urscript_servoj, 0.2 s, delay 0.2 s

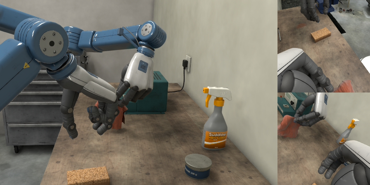R joints 31 37 -19 120 59 -91 9, 650 -197 160, -10 11 -99, 81 59 -2, 50, tips 22 30 176, 34 102 178, 9 102 178, -14 57 93, -30 55 85. L joints 67 24 -61 72 93 -101 -28, 714 111 134, -46 27 -85, -5 94 33, 0, tips 21 -48 176, 34 -68 177, 9 -69 177, -15 -61 79, -31 -59 72. Torso joints 467. Camera 762 -856 469, 3 95 -30, 100 -2 4
servoj([0.5355, 0.6454, -0.3273, 2.0899, 1.0351, -1.5868, 0.1587]) # right
rq_move(161) # right
set_thumb([0.022, 0.030, 0.176]) # right
set_index([0.034, 0.102, 0.178]) # right
set_middle([0.009, 0.102, 0.178]) # right
set_ring([-0.014, 0.057, 0.093]) # right
set_little([-0.030, 0.055, 0.085]) # right
servoj([1.1760, 0.4205, -1.0596, 1.2633, 1.6260, -1.7638, -0.4918]) # left
rq_move(255) # left
set_thumb([0.021, -0.048, 0.176]) # left
set_index([0.034, -0.068, 0.177]) # left
set_middle([0.009, -0.069, 0.177]) # left
set_ring([-0.015, -0.061, 0.079]) # left
set_little([-0.031, -0.059, 0.072]) # left
set_torso([0.467])

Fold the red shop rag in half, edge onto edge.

servoj([1.1589, 0.3852, -1.1277, 1.3787, 1.4686, -1.6774, -0.2994]) # left
set_thumb([0.023, -0.062, 0.172]) # left
set_index([0.032, -0.062, 0.175]) # left
set_middle([0.009, -0.064, 0.174]) # left
